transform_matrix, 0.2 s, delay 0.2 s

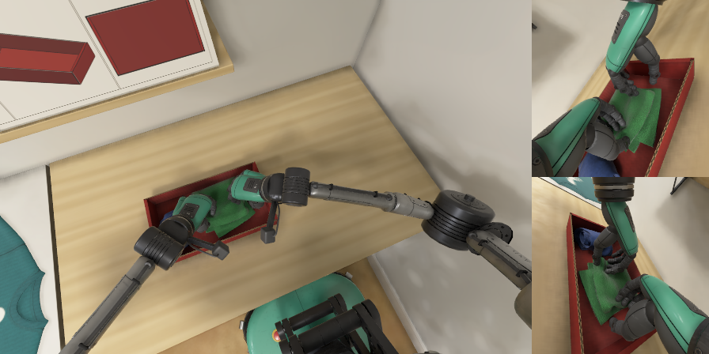R 494 79 39, 3 2 -100, 68 73 4, 30, tips 15 24 124, 21 69 126, 4 69 125, -12 70 122, -28 71 109. L 492 186 34, -1 1 -100, -84 55 2, 18, tips 15 -32 124, 21 -65 125, 4 -65 126, -13 -60 121, -28 -62 109. Base. Camera 300 103 676, 35 -14 -93, -38 -93 0
right matrix: -0.732 0.681 0.030 0.494 0.682 0.731 0.025 0.079 -0.005 0.038 -0.999 0.039; gripper: 0.030; thumb: 0.015 0.024 0.124; index: 0.021 0.069 0.126; middle: 0.004 0.069 0.125; ring: -0.012 0.070 0.122; little: -0.028 0.071 0.109
left matrix: -0.549 -0.836 -0.013 0.492 -0.836 0.549 0.008 0.186 0.000 0.015 -1.000 0.034; gripper: 0.018; thumb: 0.015 -0.032 0.124; index: 0.021 -0.065 0.125; middle: 0.004 -0.065 0.126; ring: -0.013 -0.060 0.121; little: -0.028 -0.062 0.109
base: 0.000 0.000 0.000

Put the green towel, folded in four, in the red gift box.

right matrix: -0.732 0.681 0.029 0.494 0.682 0.731 0.024 0.079 -0.005 0.038 -0.999 0.034; gripper: 0.029; index: 0.021 0.069 0.125; middle: 0.004 0.068 0.125; ring: -0.013 0.070 0.122
left matrix: -0.549 -0.836 -0.014 0.493 -0.836 0.549 0.009 0.187 0.000 0.017 -1.000 0.036; gripper: 0.000; thumb: 0.016 -0.048 0.119; index: 0.021 -0.057 0.123; middle: 0.004 -0.060 0.124; ring: -0.013 -0.059 0.121; little: -0.028 -0.061 0.109
